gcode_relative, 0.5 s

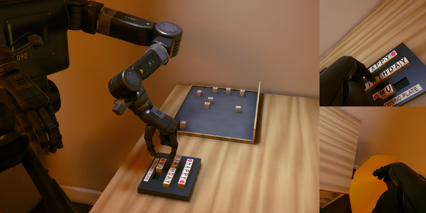R 413 -252 244, 0 0 -100, 100 0 0, 96, tips 15 -12 123, 21 106 124, 4 106 125, -13 107 122, -28 104 102. L 486 88 64, 1 2 -100, -93 -36 -2, 22, tips 15 -22 124, 15 -72 125, 6 -44 70, -10 -41 63, -22 -40 56. Base. Camera 1027 -663 619, -54 74 -41, 81 59 0

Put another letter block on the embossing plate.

T1 G91 G1 X-0.1 Y0.4 Z0.1
T2 G91 G1 X-9.9 Y109.2 Z8.9 A2.8 B0.9 C-2.0 S22.1
T2 M100 (middle) 0.0 0.3 1.4
T2 M100 (ring) 0.1 -0.2 1.4
T2 M100 (little) -0.1 0.0 1.3
